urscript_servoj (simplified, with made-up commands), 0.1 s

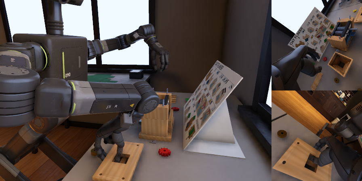R joints 88 49 -96 99 111 -102 -129, 367 -257 27, 0 0 -100, -100 1 0, 27, tips 15 27 124, 24 69 125, 6 69 125, -10 40 66, -21 39 60. L joints 115 72 -92 120 92 -65 17, 446 254 222, 0 0 -100, -85 53 0, 26, tips 15 -26 124, 24 -67 125, 6 -67 125, -10 -40 66, -22 -39 59. Torso joints 225. Base. Camera 573 -701 377, -25 93 -28, 97 25 -2
right: servoj([1.5337, 0.8603, -1.6783, 1.7247, 1.9357, -1.7872, -2.2470])
right: rq_move(182)
right: set_thumb([0.015, 0.027, 0.124])
right: set_index([0.024, 0.069, 0.125])
right: set_middle([0.006, 0.069, 0.125])
right: set_ring([-0.010, 0.040, 0.066])
right: set_little([-0.021, 0.039, 0.060])
left: servoj([2.0039, 1.2643, -1.6086, 2.0862, 1.6079, -1.1406, 0.3016])
left: rq_move(186)
left: set_thumb([0.015, -0.026, 0.124])
left: set_index([0.024, -0.067, 0.125])
left: set_middle([0.006, -0.067, 0.125])
left: set_ring([-0.010, -0.040, 0.066])
left: set_little([-0.022, -0.039, 0.059])
set_torso([0.225])
set_base([0.000, 0.000, 0.0000])

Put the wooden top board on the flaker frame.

right: rq_move(229)
right: set_thumb([0.016, 0.033, 0.124])
right: set_index([0.024, 0.064, 0.125])
right: set_middle([0.006, 0.067, 0.125])
right: set_little([-0.021, 0.039, 0.059])
left: rq_move(185)
left: set_index([0.024, -0.066, 0.125])
left: set_middle([0.007, -0.067, 0.125])
left: set_little([-0.021, -0.039, 0.059])
set_base([0.000, 0.000, 0.0001])
